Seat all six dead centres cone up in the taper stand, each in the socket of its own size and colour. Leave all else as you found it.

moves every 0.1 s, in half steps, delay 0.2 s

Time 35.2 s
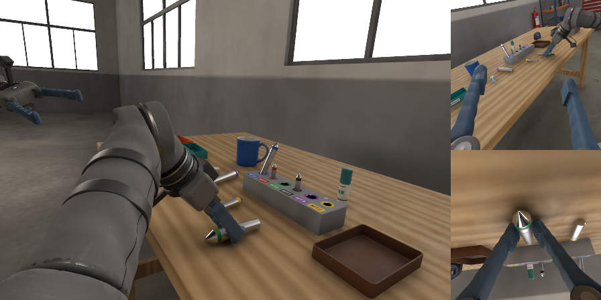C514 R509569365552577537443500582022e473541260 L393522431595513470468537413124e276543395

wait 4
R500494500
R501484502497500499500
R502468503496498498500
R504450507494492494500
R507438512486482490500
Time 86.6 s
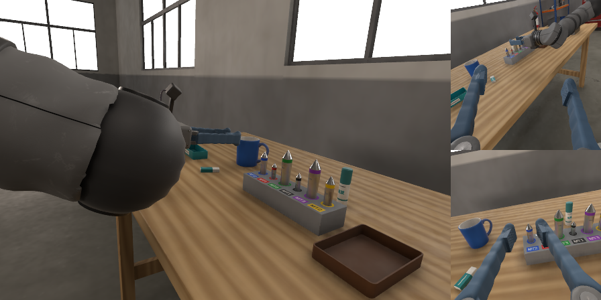C514 R508533412587510548548500412034e482515304 L393522431595513470468537413124e276543395

hold
hold
hold
hold
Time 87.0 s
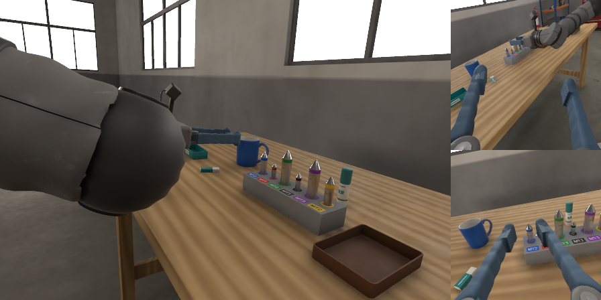C514 R508533412587510548548500412034e482515304 L393522431595513470468537413124e276543395

done
